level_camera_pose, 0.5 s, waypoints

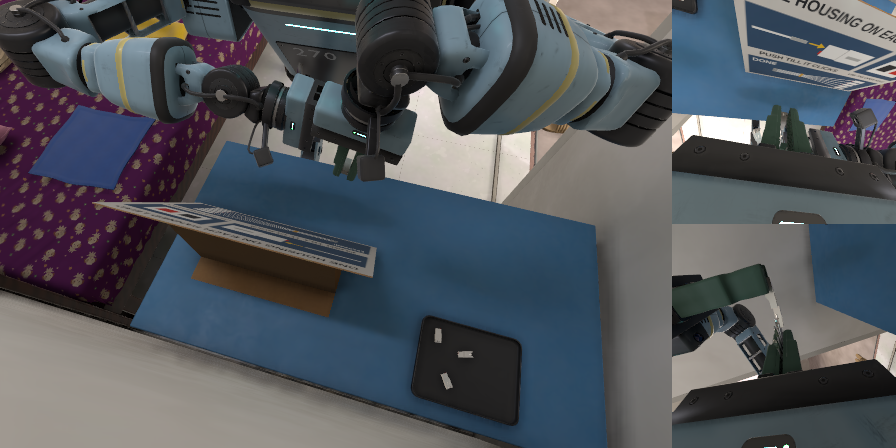R 43 419 351, 95 20 -24, -19 98 6, 1. L 14 407 284, -18 98 4, -94 -18 27, 10. Base. Camera 699, 0 90 43, 100 0 0
R511605338595520476481598506001 L504602321482598504406482527010 B500500500

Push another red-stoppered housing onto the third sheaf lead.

R511605338595520475481598506000 L504602322482598504405481527000
